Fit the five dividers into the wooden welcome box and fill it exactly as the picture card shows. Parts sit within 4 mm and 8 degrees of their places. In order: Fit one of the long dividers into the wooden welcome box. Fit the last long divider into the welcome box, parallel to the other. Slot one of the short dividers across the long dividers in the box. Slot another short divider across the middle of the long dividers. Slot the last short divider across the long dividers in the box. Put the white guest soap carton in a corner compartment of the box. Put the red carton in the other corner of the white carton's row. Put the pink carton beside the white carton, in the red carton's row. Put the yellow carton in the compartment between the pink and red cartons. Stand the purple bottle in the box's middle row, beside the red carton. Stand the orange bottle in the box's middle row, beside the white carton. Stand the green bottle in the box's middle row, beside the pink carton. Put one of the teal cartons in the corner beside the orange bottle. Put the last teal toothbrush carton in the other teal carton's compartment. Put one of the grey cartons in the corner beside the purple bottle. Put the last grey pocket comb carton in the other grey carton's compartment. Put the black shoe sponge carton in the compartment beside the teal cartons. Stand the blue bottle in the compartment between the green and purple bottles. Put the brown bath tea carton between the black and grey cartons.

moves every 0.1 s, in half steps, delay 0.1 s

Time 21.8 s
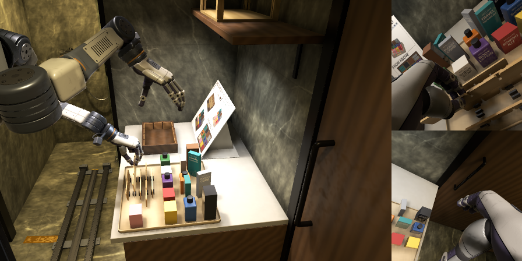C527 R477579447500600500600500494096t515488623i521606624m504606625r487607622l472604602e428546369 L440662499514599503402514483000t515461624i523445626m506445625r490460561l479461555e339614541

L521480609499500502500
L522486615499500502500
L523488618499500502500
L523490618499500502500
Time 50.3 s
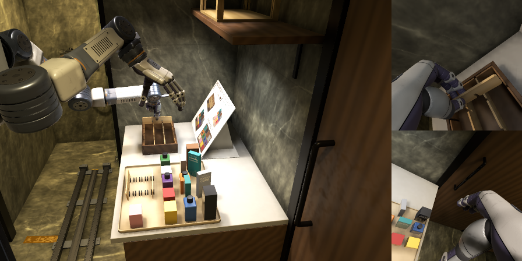C527 R477579447500600500600500494096t515488623i521606624m504606625r487607622l472604602e428546369 L448664598498600508517508402000t515460624i524445625m506445625r490459559l478459554e376612538

hold
hold
hold
L500502500
L502502501498500501500
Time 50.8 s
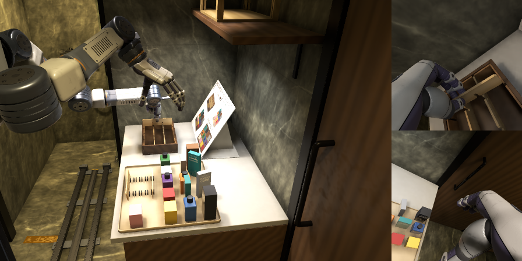C527 R477579447500600500600500495096t515488623i521606624m504606625r487607622l472604602e428546369 L448664598498600508517508402000t515460624i524445625m506445625r490459559l478459554e376612538

L502502501495500503500
L504500501495498503500
L504500501495498503500
L504502501497498505500
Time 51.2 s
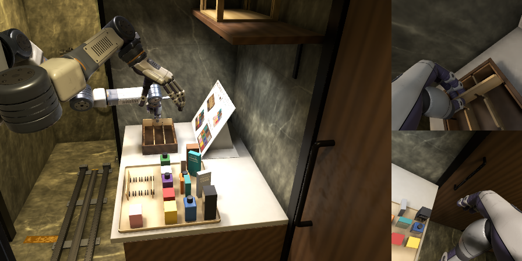C527 R477579447500600500600500494096t515488623i521606624m504606625r487607622l472604602e428546369 L449665598496600505518506402000t515460624i524445625m506445625r490459559l478459554e378611538

L502502501497498505500
L504502501495498503500
L502504501
L502508501498500501500
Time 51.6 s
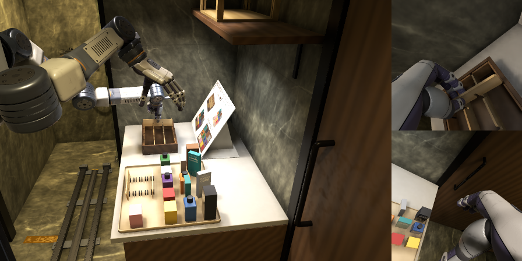C527 R477579447500600500600500494096t515488623i521606624m504606625r487607622l472604602e428546369 L449665598494600502519503402000t515460624i524445625m506445625r490459559l478459554e381610538

L500510500
L501510498
L500508500t502494498i499504499
L504506501
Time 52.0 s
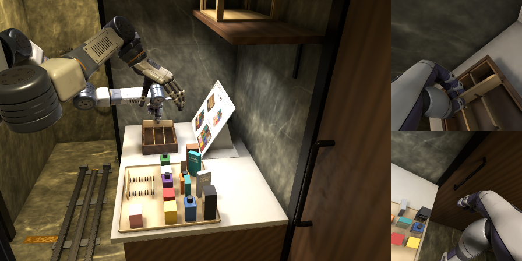C527 R477579447500600500600500494096t515488623i521606624m504606625r487607622l472604602e428546369 L449667598493600502518503402000t515460624i524445625m506445625r490459559l478459554e382610537

hold
L504502499501500498500
L502504499501500496500
L500504500502500494500
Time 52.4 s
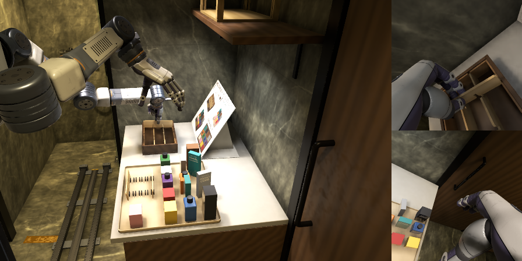C527 R476579447500600500600500495096t515488623i521606624m504606625r487607622l472604602e428546369 L450668598494600502519503402000t515460624i524445625m506445625r490459559l478459554e382610537

L498506499502500494500
L498506499502500494500
L496506499502500494500
L498504499
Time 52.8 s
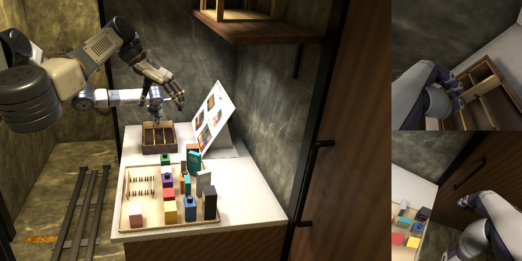C527 R476579447500600500600500495096t515488623i521606624m504606625r487607622l472604602e428546369 L449668598498600503519504402000t515460624i524446625m506445625r490459559l478459554e379611537

hold
hold
L500508500498500499500t501489496i498505498m500505498
L500512500499500496500t502484494i498508497m500507497r500499499l501500499
L498514499t502483493m499508496r500499498l500500498
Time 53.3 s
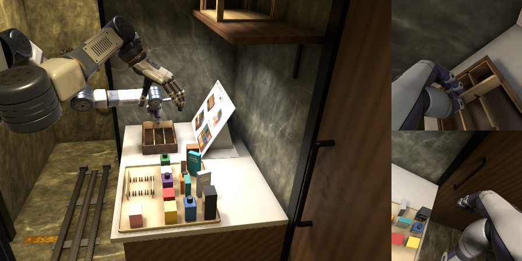C527 R476579447500600500600500494096t515488623i521606624m504606625r487607622l472604602e428546369 L449669598500600503519503402000t515460624i524446625m506445625r490459559l478459554e378612537

L498518499501500498500
L500522500t502484494i498509497r500499498
L501502502l500499499
L500498500
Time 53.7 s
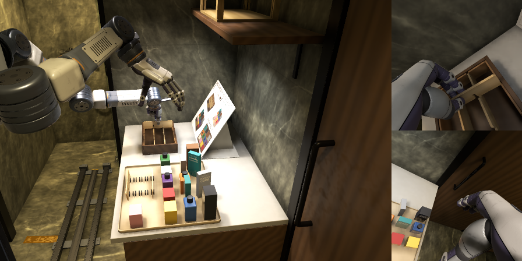C527 R476579446500600500600500494096t515488623i521606624m504606625r487607622l472604602e428546369 L449670598502600504519504402000t515459623i524446625m506445625r490457557l478459552e378612537

L499498502500500500500
hold
hold
hold
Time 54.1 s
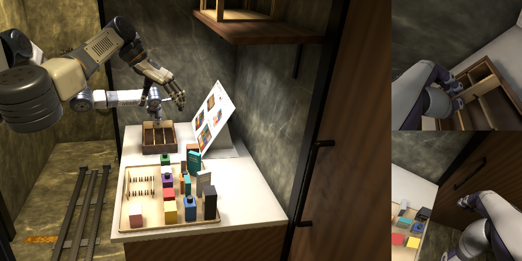C527 R477579447500600500600500495096t515488623i521606624m504606625r487607622l472604602e428546369 L449669599502600504519503402000t515459624i524446626m506445625r490457557l478458551e378612537

Lt502486495i498508497m500507497r500500499
L500502500t501494498i499503499m500503499
Lt500501500i500499500m500499500r500500501
Lt500503500i500497500m500497500r500500501
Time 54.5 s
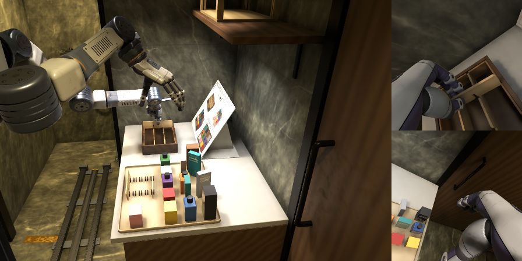C527 R477579447500600500600500494096t515488623i521606624m504606625r487607622l472604602e428546369 L449669599502600504519503402000t515460624i524445626m506445625r490457556l478458551e377612537

Lt500505500i500495500m500495500
Lt500506500i500493500m500494500r500501502l501502502
Li500496500m500497500r500503504l500501503
Lr500503504l501502505
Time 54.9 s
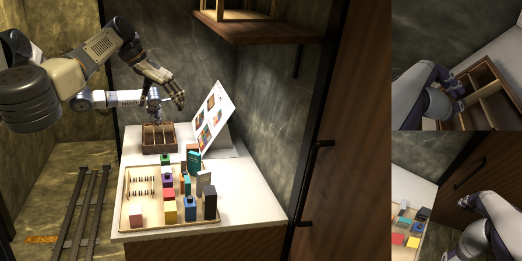C527 R477579447500600500600500494096t515488623i521606624m504606625r487607622l472604602e428546369 L449669599502600504519503402012t515466624i524439626m506439625r490458558l478459552e377612537

L500498500r500502504l500501503
L501486498r500501503
L500472500l500500502
L500464500r500500502
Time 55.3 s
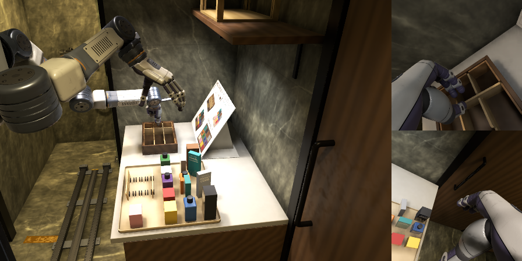C527 R477579447500600500600500495096t515488623i521606624m504606625r487607622l472604602e428546369 L449668598502600504519503402014t515467624i524439626m506439625r490461563l478460556e377612537

L500464500r500500502
L500476500l500500502
hold
L499498502r500499501
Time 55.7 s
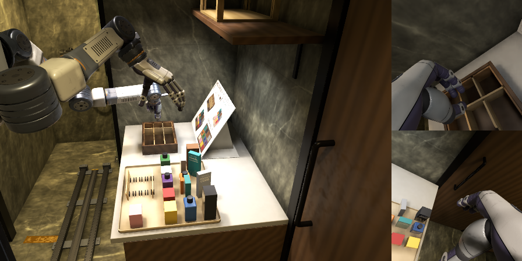C527 R477579447500600500600500495096t515488623i521606624m504606625r487607622l472604602e428546369 L449662598502600504519503402014t515467624i524439626m506439625r490461565l478460558e376612538

Ll501501501
hold
Lt500496500i500506500m501505500
hold
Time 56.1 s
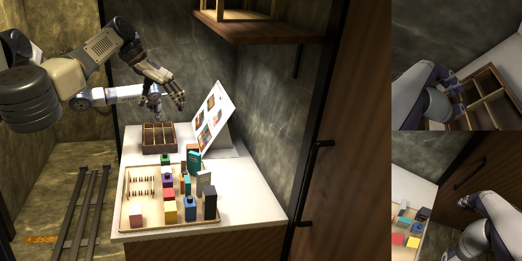C527 R477579447500600500600500494096t515488623i521606624m504606625r487607622l472604602e428546369 L449662599502600504519503402013t515467624i524439626m506439625r490460566l479461560e376612538

Li500506499m500505500
Lt500497500i500507499m500505500
Lt500497500m500505500
Lt500497500i500504500m500505500
